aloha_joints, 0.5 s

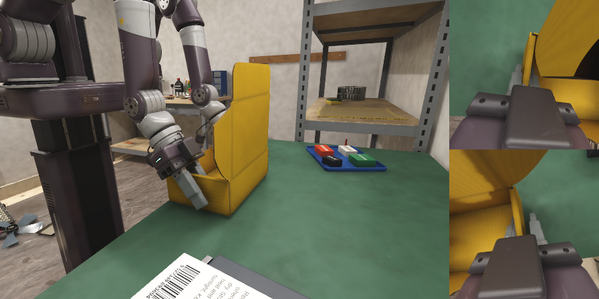R joints -8 48 24 109 10 -38 0, 498 -152 897, 60 -2 -80, -4 -100 0, 25. L joints -19 27 63 77 26 -24 -10, 502 79 897, 60 -2 -80, -3 -100 -1, 13. Torso joints 801. Base. Camera 724 -510 1126, -43 86 -29, 90 44 -2
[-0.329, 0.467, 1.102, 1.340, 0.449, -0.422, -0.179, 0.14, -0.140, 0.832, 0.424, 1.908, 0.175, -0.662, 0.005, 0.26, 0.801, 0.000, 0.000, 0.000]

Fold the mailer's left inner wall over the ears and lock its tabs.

[-0.332, 0.450, 1.113, 1.353, 0.443, -0.432, -0.169, 0.04, -0.142, 0.821, 0.428, 1.922, 0.176, -0.669, 0.007, 0.26, 0.801, 0.114, 0.002, 0.007]
